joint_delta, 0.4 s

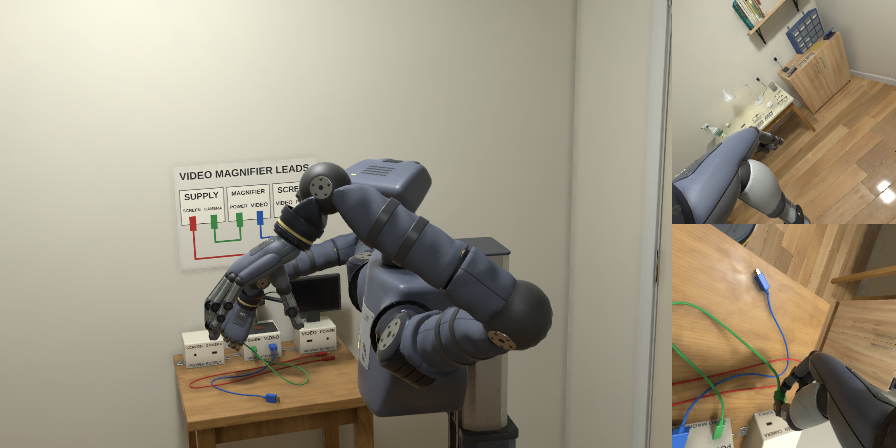R joints 87 103 -98 116 67 -62 -55, 377 -573 107, 13 -73 -67, 45 64 -62, 0, tips 13 35 124, 16 56 125, 7 45 64, -10 43 57, -22 42 52. L joints 35 120 9 109 121 -86 20, 337 402 489, 0 0 -100, -100 0 0, 96, tips 15 12 123, 21 -106 124, 4 -106 125, -13 -107 122, -28 -104 102. Torso joints 664. Base. Camera 348 1544 880, -11 -97 -21, -99 12 -3

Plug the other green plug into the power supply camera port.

R474340505383428340596499t502512496i502488496m500501499r499500499l500500500 B500500500
